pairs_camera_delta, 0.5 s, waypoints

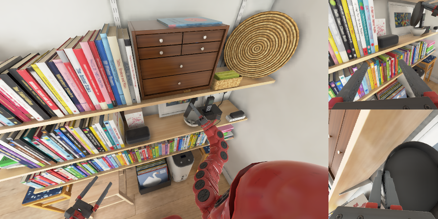R 173 -30 751, -55 -81 21, 35 1 94, 6. L -323 378 622, 33 -54 78, 95 21 -25, 80. Camera 760, 0 -72 -69

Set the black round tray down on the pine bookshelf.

R: position x=-82 y=-3 z=-3 rotation rx=-7.7 ry=+10.6 rz=-22.1 grip=-6 | L: position x=+0 y=+0 z=+0 rotation rx=+0.1 ry=+0.0 rz=+0.0
